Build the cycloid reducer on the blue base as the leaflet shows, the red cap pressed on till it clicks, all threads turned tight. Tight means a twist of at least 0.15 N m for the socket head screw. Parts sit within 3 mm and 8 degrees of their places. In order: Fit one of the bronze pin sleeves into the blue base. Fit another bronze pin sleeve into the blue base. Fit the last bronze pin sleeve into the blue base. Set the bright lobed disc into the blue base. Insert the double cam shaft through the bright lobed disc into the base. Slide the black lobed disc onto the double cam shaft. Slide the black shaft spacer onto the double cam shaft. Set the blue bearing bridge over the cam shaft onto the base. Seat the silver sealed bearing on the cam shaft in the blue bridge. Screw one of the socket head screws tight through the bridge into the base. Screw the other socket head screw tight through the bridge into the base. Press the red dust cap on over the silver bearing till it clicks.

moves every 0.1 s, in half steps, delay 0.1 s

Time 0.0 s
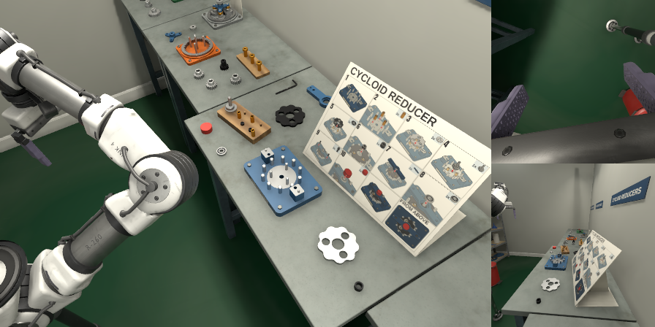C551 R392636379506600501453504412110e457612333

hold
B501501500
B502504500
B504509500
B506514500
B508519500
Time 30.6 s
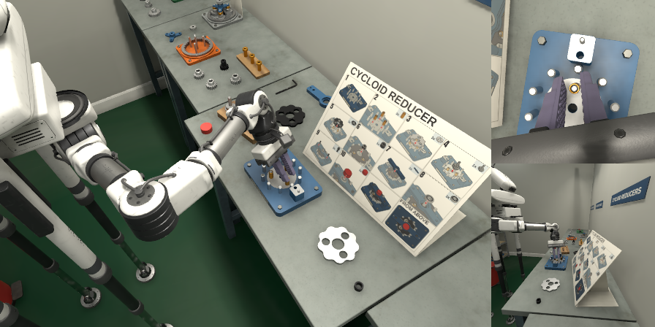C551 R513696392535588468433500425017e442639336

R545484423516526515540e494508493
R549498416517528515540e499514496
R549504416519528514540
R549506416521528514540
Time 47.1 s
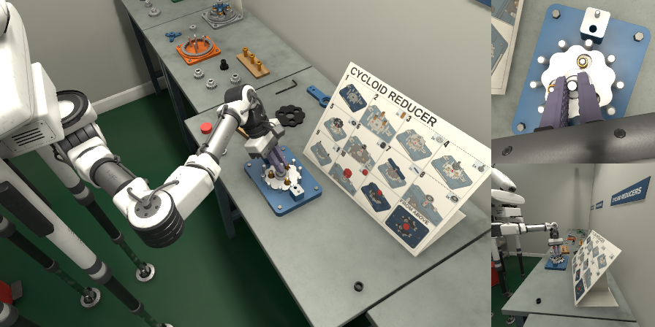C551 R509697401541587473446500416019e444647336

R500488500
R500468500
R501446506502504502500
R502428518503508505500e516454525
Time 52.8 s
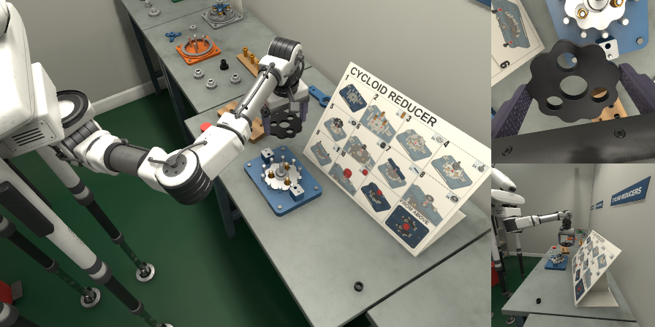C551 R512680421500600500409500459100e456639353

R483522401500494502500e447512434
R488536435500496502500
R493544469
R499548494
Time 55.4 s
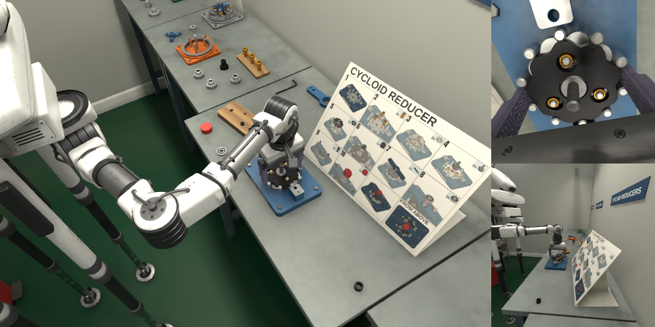C551 R508704401500600499412500453100e445650337

hold
R500498500
R500500500500500500510
R500500500500500500505
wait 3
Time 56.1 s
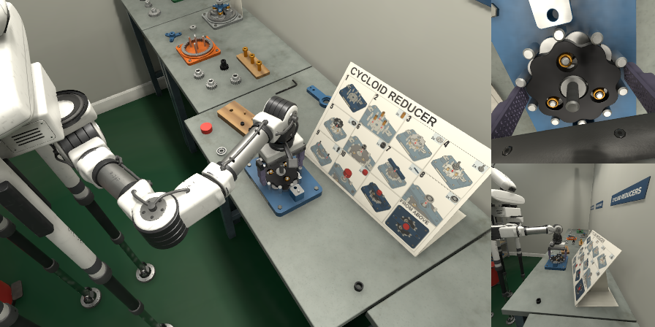C551 R508704401500600499412500453110e445650337

hold
R500494500
R500482500
R500464500e498478500
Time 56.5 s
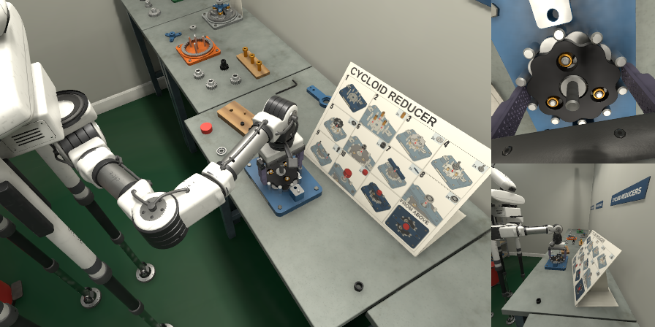C551 R508703401500600499412500453105e445650337

R500444500e498468502
R508438482498496498500e497460503
R525446447490488494500
R541466415486482491460
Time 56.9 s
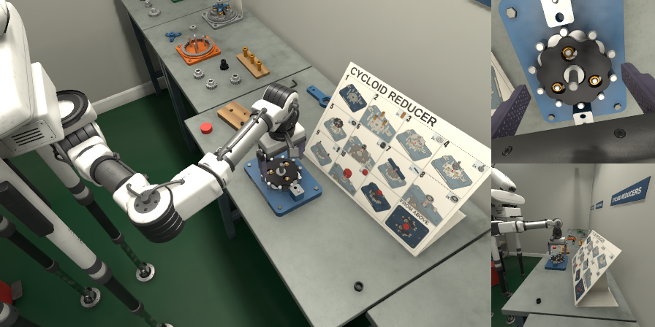C551 R509693399501600498413500451105e445645338

R548484402483478489460e481482486
R551494397483478489460e478488482
R551500397483478487500e478492482
R551502395483478487460e475496481
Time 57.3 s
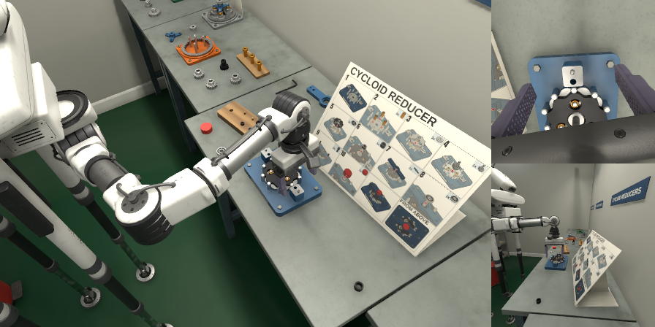C551 R519689379509599488421500439084e441641335

R551504395484478485461e477504480
R551502397484478485500e477508480
R550504399486478485500e480510482
R550504399486478485500e478510482
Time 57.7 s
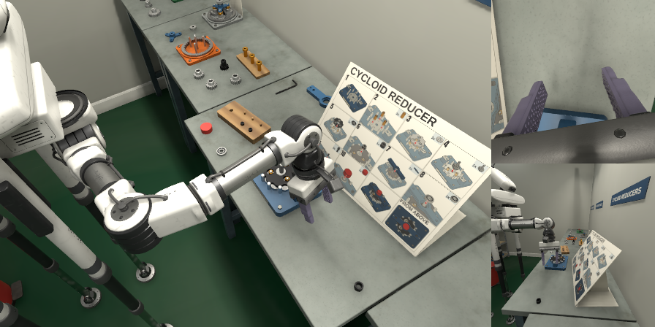C551 R529690358521596480432500427057e437641331

R549504397486478485500e480510484
R549508397488478484500e483514485
R550514399488480482500e483520485
R547524406490480482500e484532485
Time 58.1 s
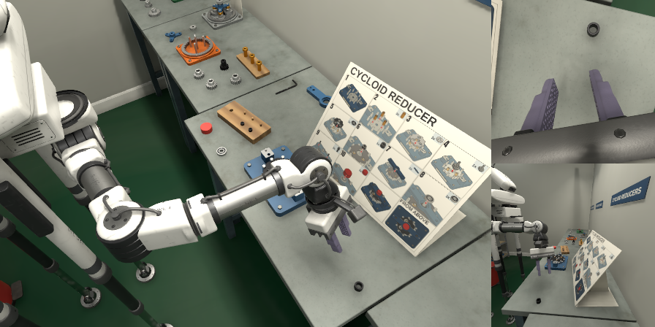C551 R539691337534591477444500417037e433643328

R543538415490480484500e485536487
R533548434493482485500
R521548463494486489500
R509536486496492493500
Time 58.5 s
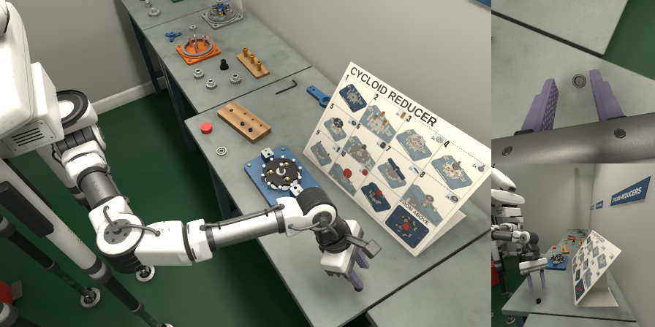C551 R547699321546585476455500411037e430650326

hold
hold
R500500502
hold
R500508502
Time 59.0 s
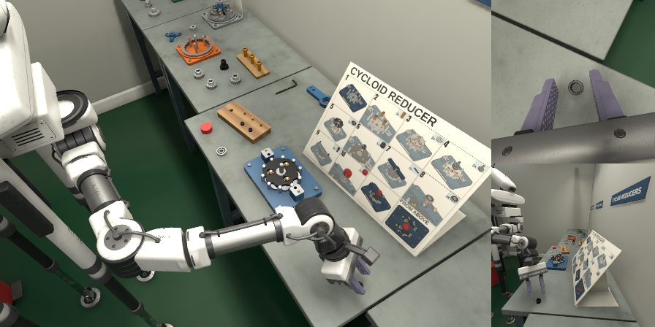C551 R547702321549584476457499410037e429653325

R500524502
R500536502
R500536500
R498526500
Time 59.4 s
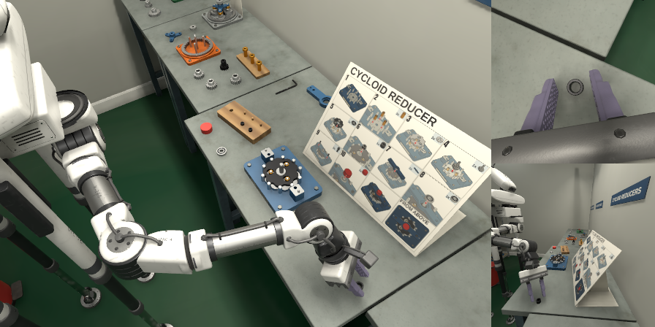C551 R547707321549584476457499410037e429656325

hold
R500502500
hold
R500500500500500498472
R500500500
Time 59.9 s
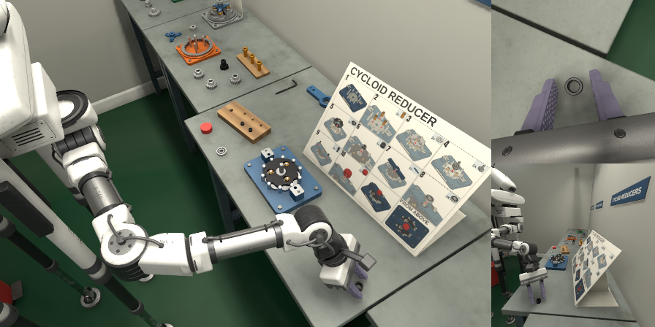C551 R547710321549584476457500410037e429657325

hold
hold
hold
hold
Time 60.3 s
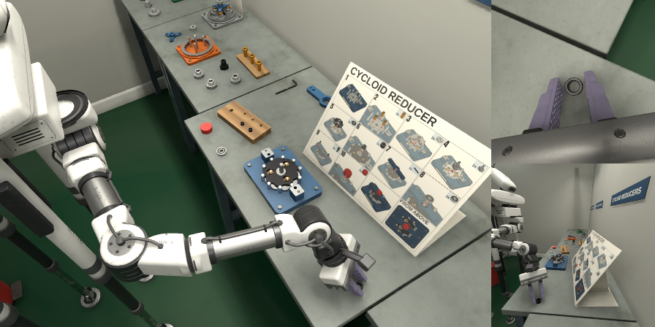C551 R547710321550584476457500410026e429658324

hold
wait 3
R500482500
R498460502500498500500
R496430509500496500500e493462497
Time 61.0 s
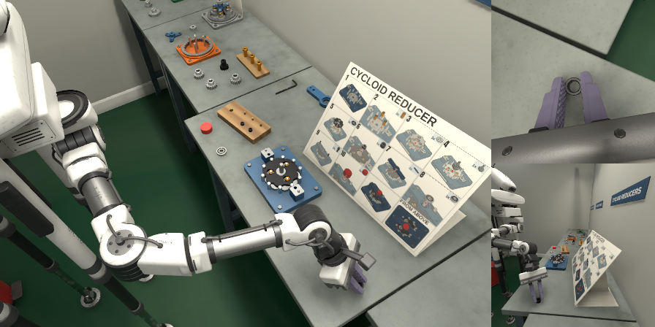C551 R547708321549584476457500410018e429657324

R492414520500494500500e493454497
R482410539500494500500e489448496
R473416557500492500500
R465438575500490502500
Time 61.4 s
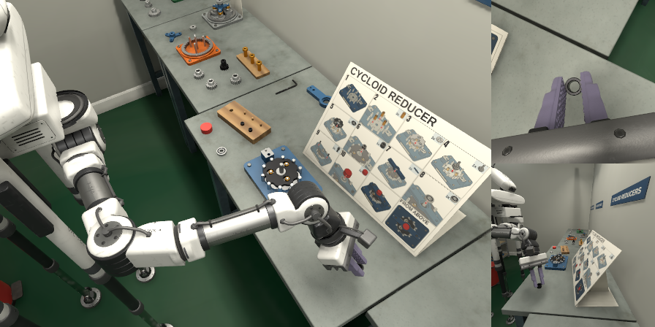C551 R544691326551583478461500408018e427649324

R459454587500488502500
R455476594502488500500e480480492
R454490598502486500500e480484492
R454498600500486500500e487490495
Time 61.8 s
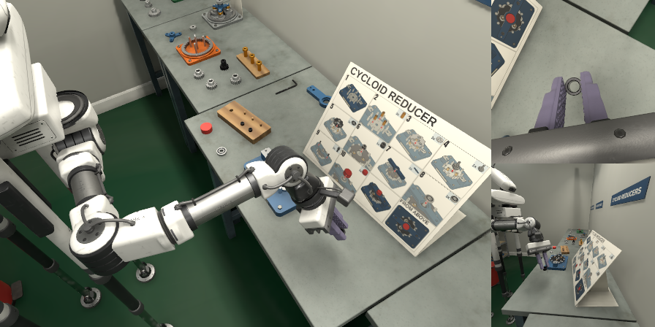C551 R536683344552583483468500405018e423643322

R454500600500484500500e491490498
R452502600500484500500
R452500600500486502500
R454500600500486502500
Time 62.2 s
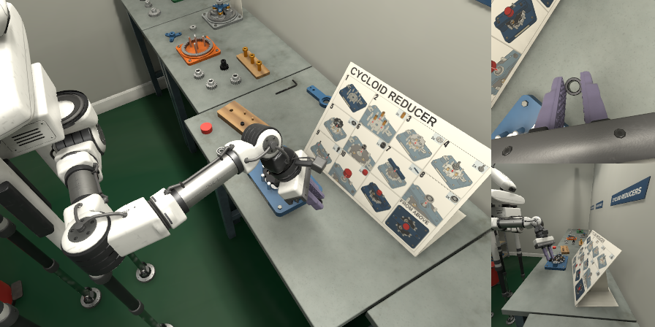C551 R528682362554583487477500403018e420640321

R454502600502488502500e514490509
R454504600502488500500
R454504598500490500500
R455510596500492500500
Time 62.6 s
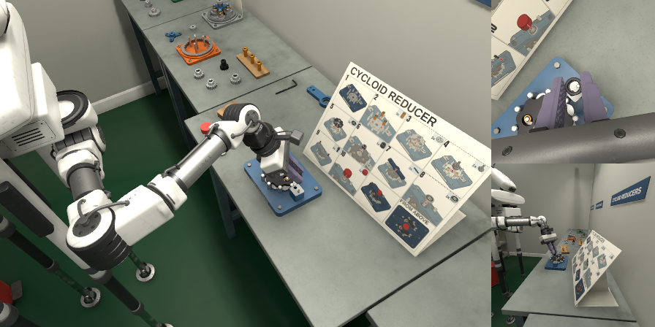C551 R517683385555583493487500401018e423639323

R460518588500494500500e533492520
R471524564
R482526539
R491518516
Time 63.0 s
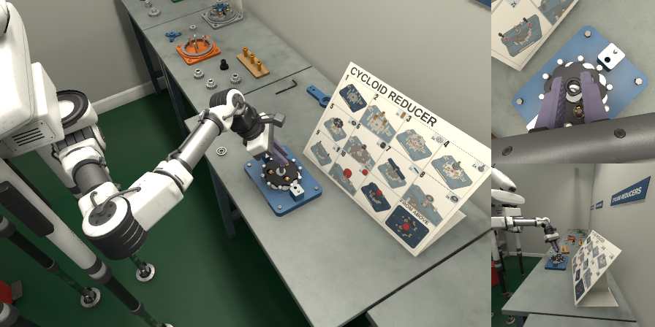C551 R510686400555583494490500400018e429638327

R497508505500498502500
hold
hold
hold
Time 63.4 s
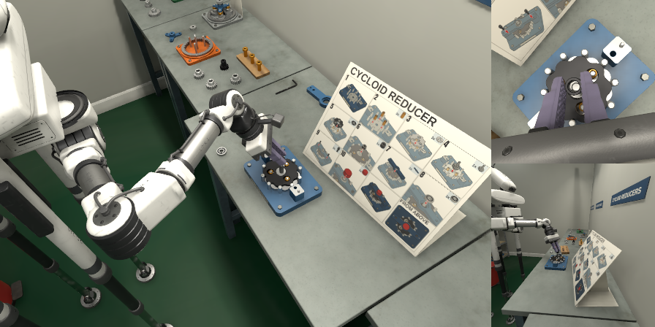C551 R509688401554584495491500400018e431639327

R500504500
R500510500
R500514500
R500512500
R500512500
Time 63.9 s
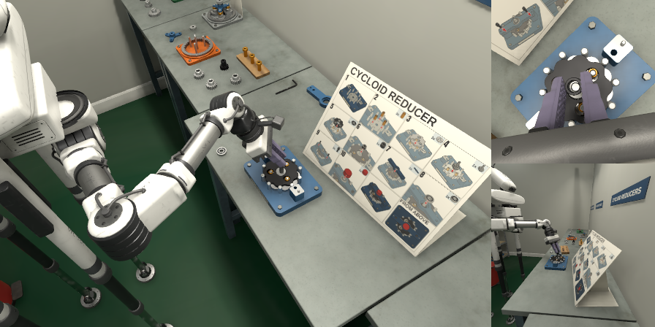C551 R509690401554584495491500400018e431639327

R500512500
R500512500
R500512500
R500512500
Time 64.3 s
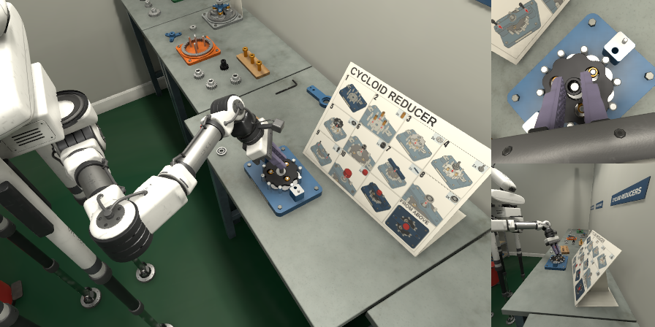C551 R509692401554584495491500400018e431641327

R500512500
R500512498
R500514500
R500514500
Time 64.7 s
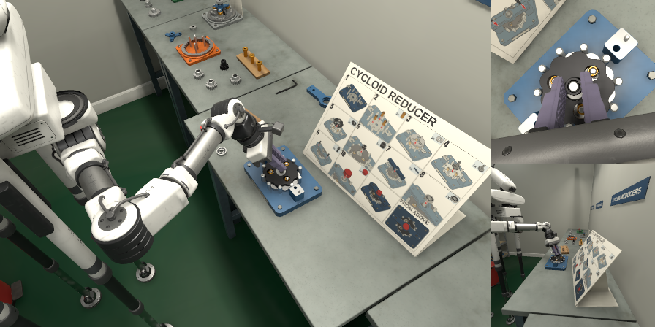C551 R509695401554584495491500400018e431642327

R500512500
R500510500
R500512500
R500512500
